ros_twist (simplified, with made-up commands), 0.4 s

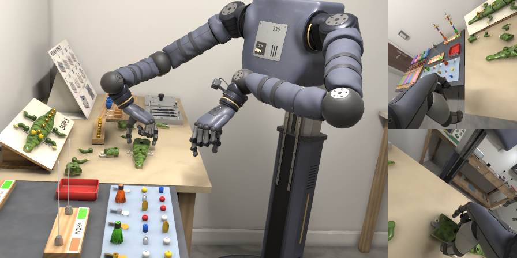R 442 -214 32, 0 0 -100, -82 57 0, 45, tips 15 6 124, 15 88 125, 7 43 73, -10 41 64, -22 39 58. L 420 100 103, 0 0 -100, -100 0 0, 34, tips 15 -13 124, 15 -80 125, 6 -43 74, -10 -41 66, -21 -39 60. Base. Camera 1177 1020 527, -58 -76 -29, -81 59 9

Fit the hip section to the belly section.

right_twist: {linear: {x: -0.006, y: -0.023, z: 0.061}, angular: {x: 0.00, y: 0.00, z: -0.47}}
right_gripper: {position: 0.048}
right_thumb: {thumb_x: 0.000, thumb_y: 0.000, thumb_z: 0.000}
right_index: {index_x: 0.000, index_y: 0.000, index_z: 0.000}
right_middle: {middle_x: 0.000, middle_y: 0.000, middle_z: 0.000}
right_ring: {ring_x: 0.000, ring_y: -0.003, ring_z: 0.005}
right_little: {little_x: 0.000, little_y: 0.000, little_z: 0.000}
left_twist: {linear: {x: 0.000, y: 0.000, z: 0.000}, angular: {x: 0.00, y: 0.00, z: 0.00}}
left_gripper: {position: 0.034}
left_thumb: {thumb_x: 0.000, thumb_y: 0.000, thumb_z: 0.000}
left_index: {index_x: 0.000, index_y: 0.000, index_z: 0.000}
left_middle: {middle_x: 0.000, middle_y: 0.000, middle_z: 0.000}
left_ring: {ring_x: 0.000, ring_y: 0.000, ring_z: 0.000}
left_little: {little_x: 0.000, little_y: 0.000, little_z: 0.000}
cmd_vel: {linear: {x: 0.000, y: 0.000}, angular: {z: 0.000}}
